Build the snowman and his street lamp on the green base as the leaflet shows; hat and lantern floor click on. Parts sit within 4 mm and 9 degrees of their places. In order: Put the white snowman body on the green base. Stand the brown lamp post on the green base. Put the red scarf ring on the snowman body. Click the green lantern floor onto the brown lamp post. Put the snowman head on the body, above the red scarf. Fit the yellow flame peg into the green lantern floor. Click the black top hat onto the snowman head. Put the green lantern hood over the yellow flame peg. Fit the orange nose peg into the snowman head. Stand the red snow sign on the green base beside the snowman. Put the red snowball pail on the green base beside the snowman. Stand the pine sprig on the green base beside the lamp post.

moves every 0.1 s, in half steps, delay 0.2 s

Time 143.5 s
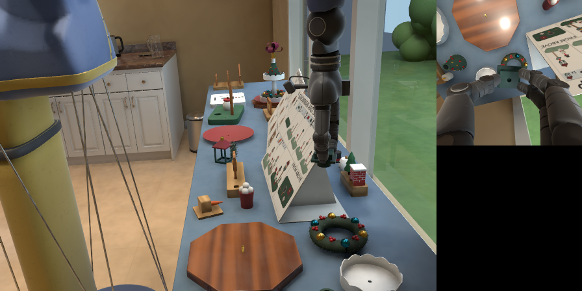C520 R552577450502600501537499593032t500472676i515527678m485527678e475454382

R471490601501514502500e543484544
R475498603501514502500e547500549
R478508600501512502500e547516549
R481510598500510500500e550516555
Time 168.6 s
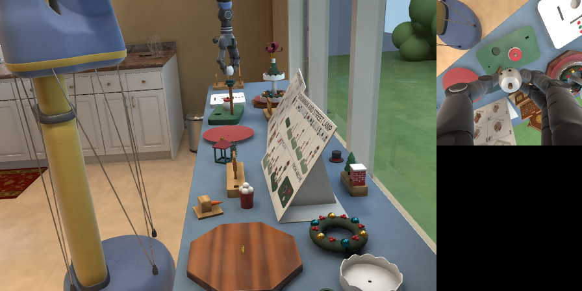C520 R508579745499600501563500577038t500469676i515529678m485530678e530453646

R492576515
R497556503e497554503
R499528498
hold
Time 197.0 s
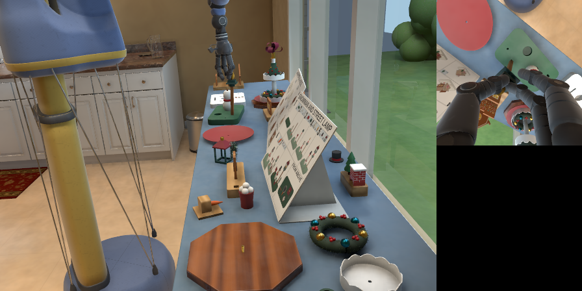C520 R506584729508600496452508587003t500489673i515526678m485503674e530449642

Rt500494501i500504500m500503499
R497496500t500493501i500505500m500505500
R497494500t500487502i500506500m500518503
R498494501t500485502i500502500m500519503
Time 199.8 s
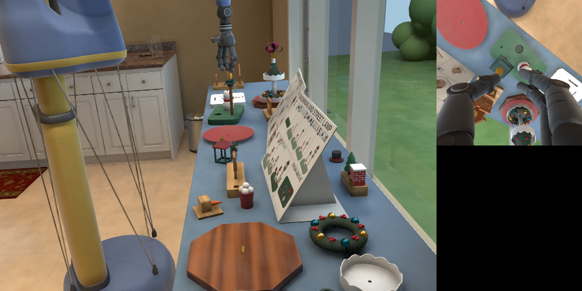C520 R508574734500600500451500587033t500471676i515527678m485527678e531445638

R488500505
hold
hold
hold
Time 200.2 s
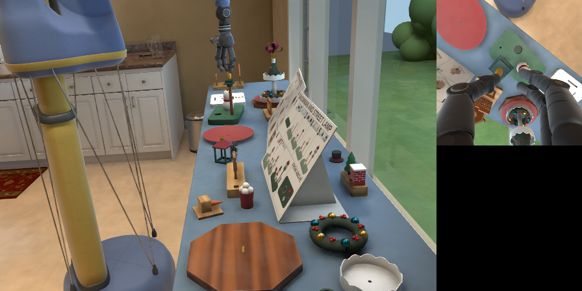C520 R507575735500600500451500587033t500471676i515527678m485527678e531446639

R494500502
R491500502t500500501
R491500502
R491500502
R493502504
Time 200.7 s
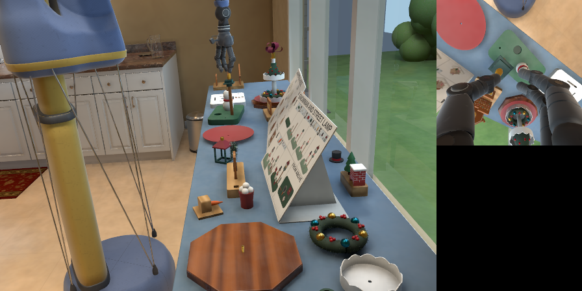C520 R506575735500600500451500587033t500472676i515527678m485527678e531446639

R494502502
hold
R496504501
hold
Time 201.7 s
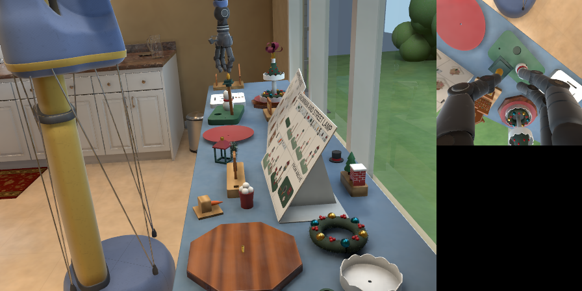C520 R505575735500600499451501587032t500473676i515527678m485527678e530446640

R496510498
R497510500t500496502
R497510500
Rt500495503
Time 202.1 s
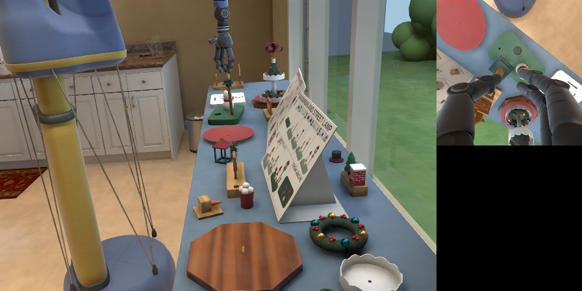C520 R505575735500600499451501587031t500473675i515527678m485527678e530446640

hold
hold
R494510500t500495502
R493512498t500495502
R493512498
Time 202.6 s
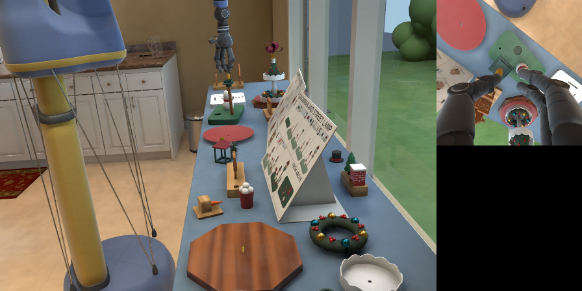C520 R505575735501600499451501587032t500472676i515527678m485527678e530446641

R493512498t500495502
R494514500
R496516498
Rt500496502
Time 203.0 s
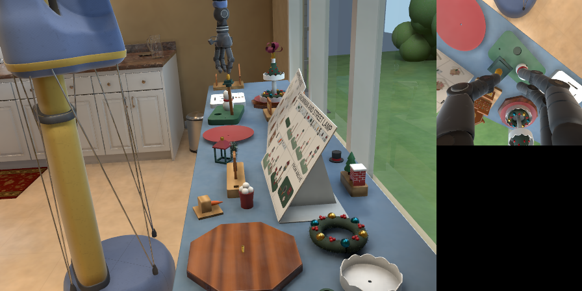C520 R504576735501600499451501587033t500471676i515527678m485527678e530446641

R496514498
hold
hold
R500514497
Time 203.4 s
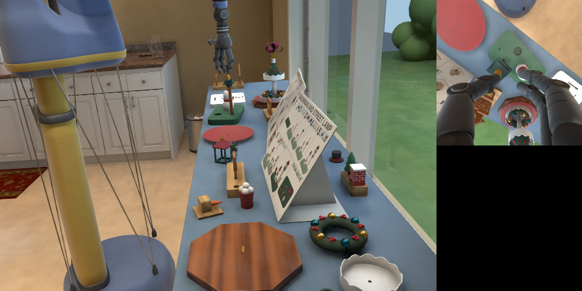C520 R504576735501600499451501587033t500471676i515527678m485527678e530447641

R502514499
R502510499
R499508498
R497504500
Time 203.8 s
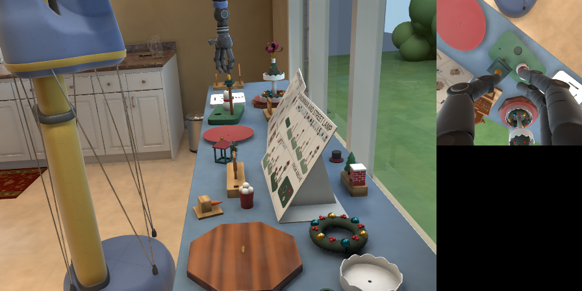C520 R505576735501600499451502587033t500472676i515527678m485527678e530447641

R497498503
R497494503
R497490500t500498501
R499480493t500500501
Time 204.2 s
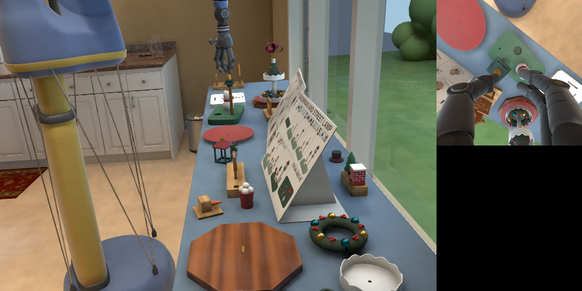C520 R505575735500600499451501587036t500469678i515527678m485527678e530447641

R504472486t500502499e503484479
R510474478t500504498e503482473
R512484474e505490469
R506492482
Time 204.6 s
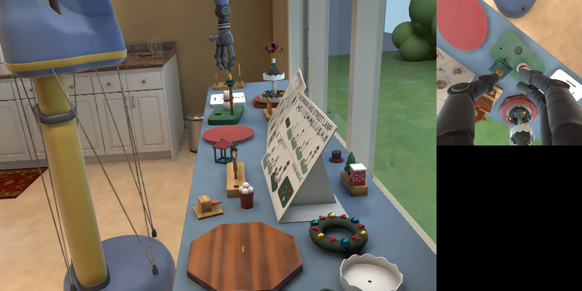C520 R506571733500600500451500587036t500469678i515527678m485527678e531444637

hold
R497498503
hold
R499496498t500496500i500504500m500504500
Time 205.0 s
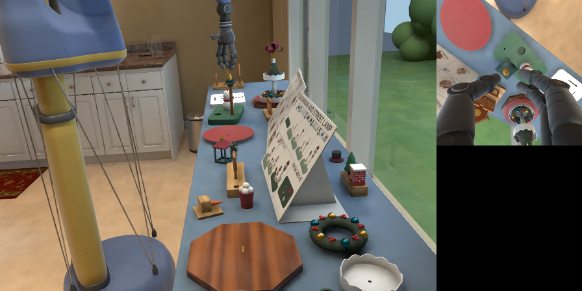C520 R508570730500600500451500587033t500471677i515527678m485527678e532442633

R510490475500496500500t500490500i500509500m500510500
R528480450500490500500t500491500i500509500
R547472423500482500500e506478418
R561470408500476500500e505474398
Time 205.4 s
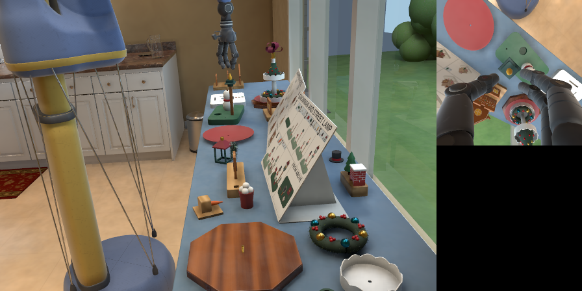C520 R509569728500600500450500587040t500468677i515530678m485530678e532442631

R570470403500474500500e501476394
R574472405500472500500e497480395
R578474407498470501500e493484400
R583476410497468500500e490482408
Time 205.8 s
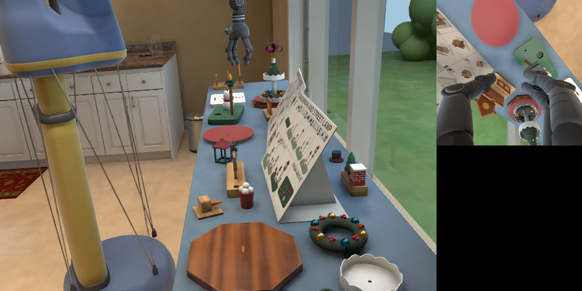C520 R525563706500600501434500575052t500462677i515536678m485536678e533436609

R589478413499466498500e488486421
R591480416499464498500e487490427
R597482417499462498500e486490435
R597484417500460500500e487490448
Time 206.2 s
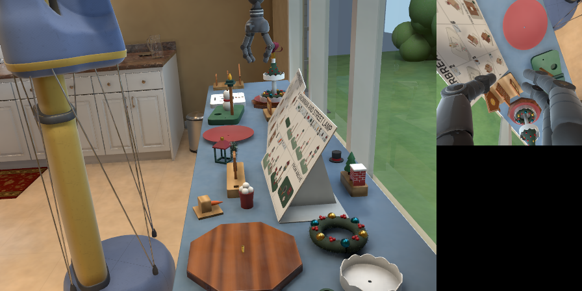C520 R545558686500600500417500556052t500462677i515536678m485536678e530432588

R598486418500460500500e488492455
R596488418499460498500e490496464
R594488416499460498500e491498468
R592488413500458497500e491498471
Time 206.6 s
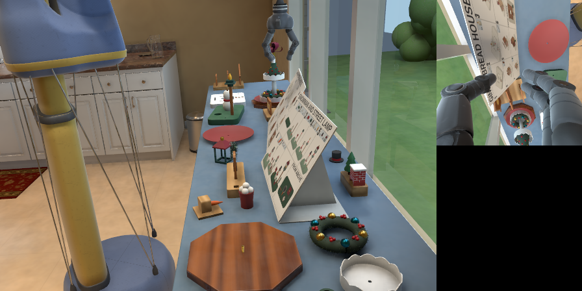C520 R567556667499600501404499529052t500462677i515536678m485536678e527429575

R584490407500458497500e493518461
R579488398500456497500e493526458
R568490392499458498500e489514459
R554490388499458498500e485504458
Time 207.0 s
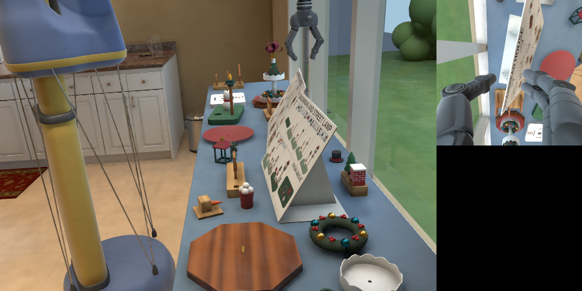C520 R585554649499600500400499501052t500462677i515536678m485536678e525429566

R540490381500458497500e481506448
R527496374500458497500e479524436
R514508375499458498500e475532431
R504524375499460498500
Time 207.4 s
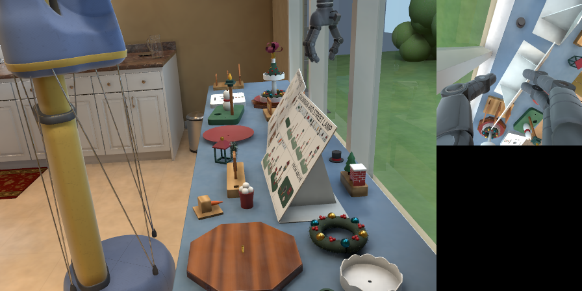C520 R599553620500600501406500465052t500462677i515536678m485536678e520430554

R496546385499462498500e478548440
R491568397499462498500
R488590415500462500500
R488604431500464500500
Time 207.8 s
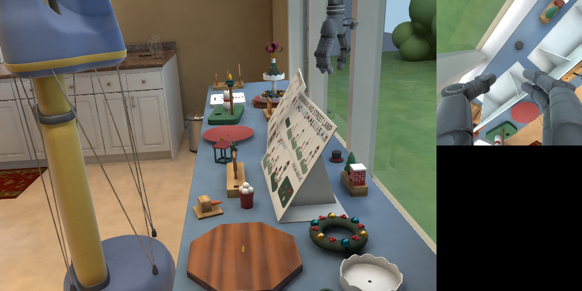C520 R601561594500600500421500439052t500462677i515536678m485536678e514438538

R488616449499466498500
R490620464500468497500e513548512
R491624474500470497500
R493622482500472497500
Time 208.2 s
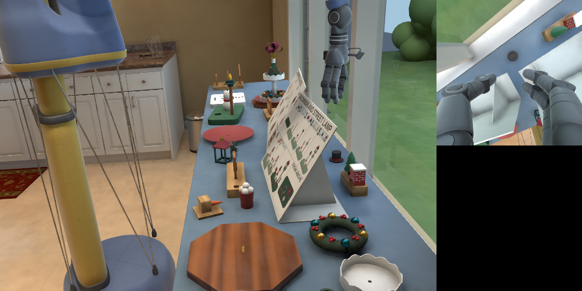C520 R599585579499600500441500420052t500462677i515536678m485536678e512448532

R492618488500474497500
R495606494500480497500
R494582500502486499500
R495554504e514550522
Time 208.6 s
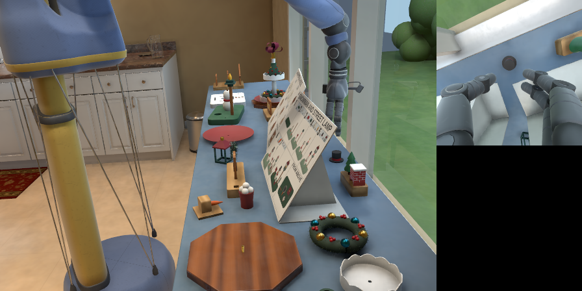C520 R598612575500600500458500409052t500462677i515536678m485536678e516459537

R498524504500498497500e505534512
Re502520506
hold
R496496501
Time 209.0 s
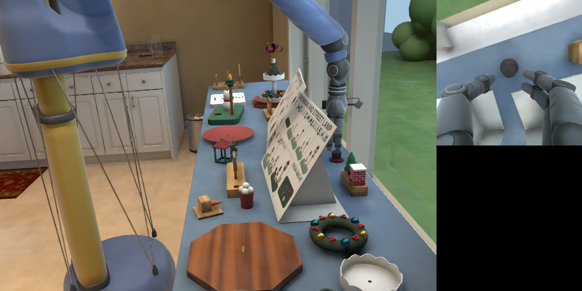C520 R598623575500600500463500407052t500462677i515536678m485536678e518467541

hold
hold
R506520500t500505500i500495500m500494500e506538516
R513542500e507564523
R506550498t500505500i500495500e507568523
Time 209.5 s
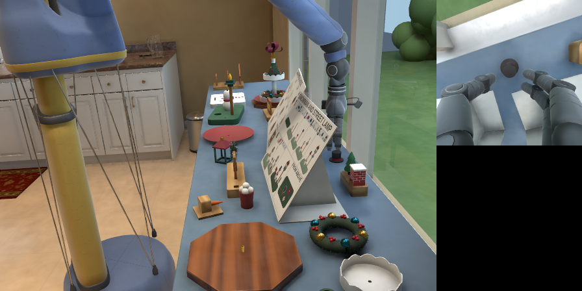C520 R598623575500600500463500407052t500462677i515536678m485536678e518467541

R501540502t500505500i500495500m500494500
R496522501t500505500i500495500m500494500
Rt500505500i500495500m500494500
Rt500505500i500495500m500494500
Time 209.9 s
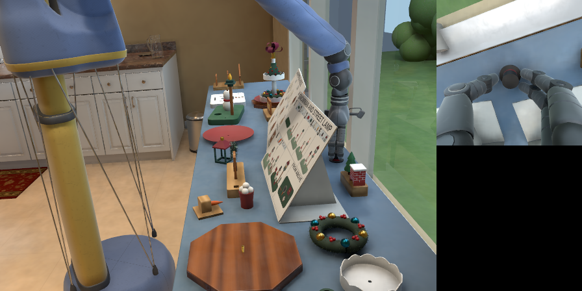C520 R600634575500600500463500407041t500468677i515531678m485530678e518478544

Rt500505500i500495500m500494500
Rt500505500i500495500m500494500
Rt500501500i500495500m500499500
Ri500495500
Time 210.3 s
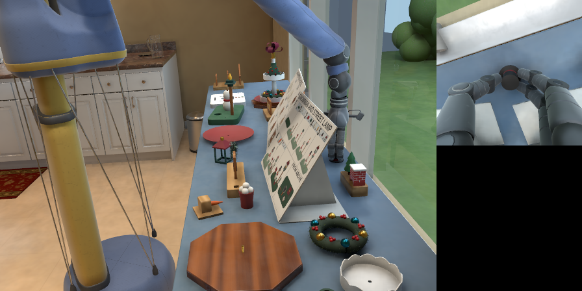C520 R600634575500600500463500407028t500474677i515525678m485523679e518478543

Rt500507498i500496499m500493498
Rt500520492i500488495m500484494
Rt500526489i500484493m500480492
hold
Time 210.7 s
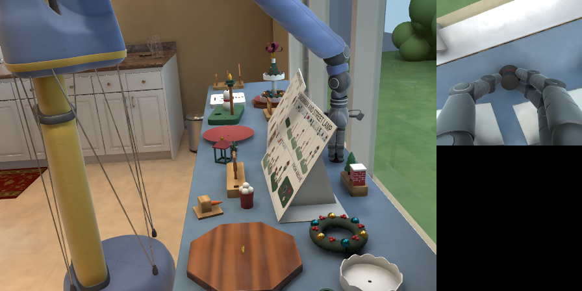C520 R600634575500600500463500407026t500474677i515522678m485522679e518478544

Ri500483494
Rm500481493
hold
R498494501
hold
R497494500
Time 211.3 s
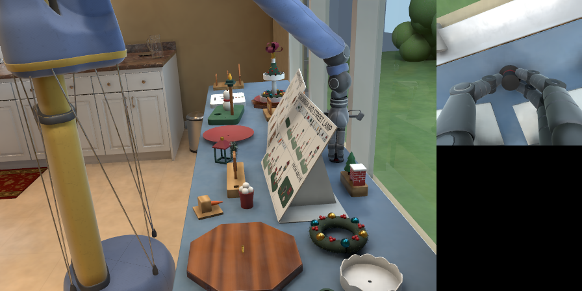C520 R600634575500600500463500407022t500477676i515521678m485521678e518478544

hold
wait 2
R497468503500502500500
R497438503
R497412503500504500500t500525490i500482493m500479492
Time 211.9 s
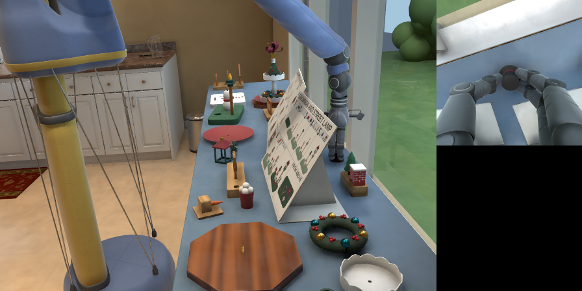C520 R600634575500600500463500407022t500477676i515521678m485521678e518478543

R494396502500506500500t500526489i500481493m500478492
R494390505501506502500t500529487i500478491m500476490
R494388505500508503500t500532485i500476490m500473489
R492390509500508503500
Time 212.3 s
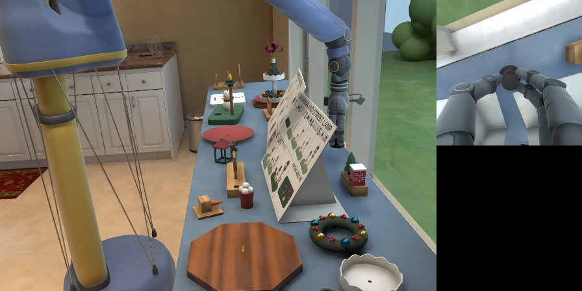C520 R600617575501600500460500408022t500477676i515521677m485521678e515469536

R490390513498508501500e491460487
R489390515498508501500e493460492
R486390517500510503500e493466492
R481394524500510503500e493470492
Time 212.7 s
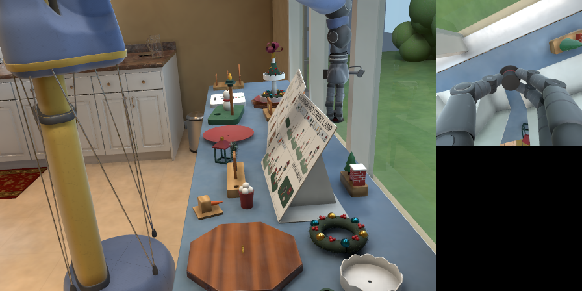C520 R599597577501600501455501410021t500477676i515521677m485521678e511460529

R478394530498510501500e496468498
R472398538498510501500
R467406547500510503500
R459416559500510503500
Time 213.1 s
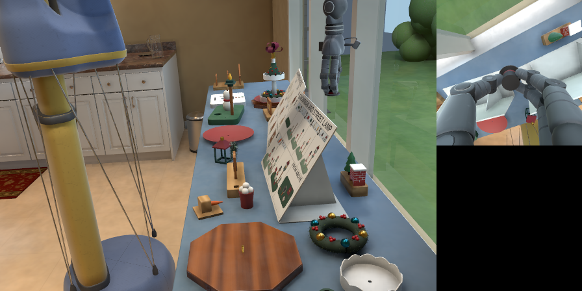C520 R595571581501600500448501414021t500477676i515521677m485521678e507452524

R452430570500510503500e510472518
R446452581500510503500e514464525
R442468589500510503500e516470528
R439486592500512503500e520482533
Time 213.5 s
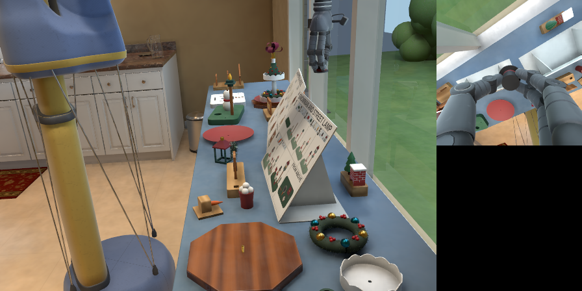C520 R587553593501600500442500419021t500477676i515521677m485521678e506446524

R441498591500512503500e521474537
R441506591501510502500e524476543
R439508592501512502500e524490540
R439508592500512500500e527498543
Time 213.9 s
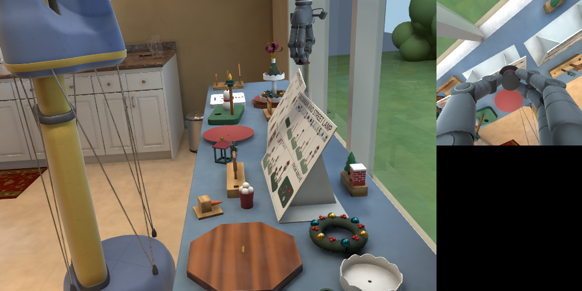C520 R575550613500600500435500424021t500477676i515521677m485521678e509439530

R443506591500510500500e529500549
R443506594501512502500e529498552
R445504595501512502500e530496559
R445504595501512502500e529498562
